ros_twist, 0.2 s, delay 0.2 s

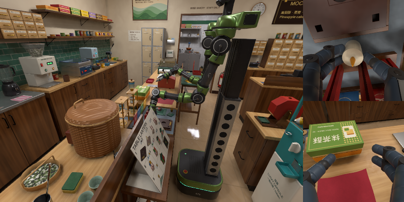R 571 -337 1139, 82 -24 -53, -20 -97 14, 65, tips 0 -42 145, 12 41 146, -12 41 146. L 517 225 936, 0 0 -100, 26 96 0, 29, tips 0 24 146, 12 -23 147, -12 -23 147. Base. Camera 298 1261 1611, 20 -88 -42, -97 -22 1

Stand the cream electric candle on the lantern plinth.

right_twist: {linear: {x: 0.000, y: 0.000, z: 0.000}, angular: {x: 0.00, y: 0.00, z: 0.00}}
right_gripper: {position: 0.066}
right_thumb: {thumb_x: 0.000, thumb_y: 0.000, thumb_z: 0.000}
right_index: {index_x: 0.000, index_y: 0.000, index_z: 0.000}
right_middle: {middle_x: 0.000, middle_y: 0.000, middle_z: 0.000}
left_twist: {linear: {x: -0.016, y: 0.002, z: 0.105}, angular: {x: 0.00, y: 0.01, z: -0.09}}
left_gripper: {position: 0.012}
left_thumb: {thumb_x: 0.000, thumb_y: 0.000, thumb_z: 0.000}
left_index: {index_x: 0.000, index_y: 0.006, index_z: -0.002}
left_middle: {middle_x: 0.000, middle_y: 0.000, middle_z: 0.000}
cmd_vel: {linear: {x: 0.000, y: 0.000}, angular: {z: 0.00}}
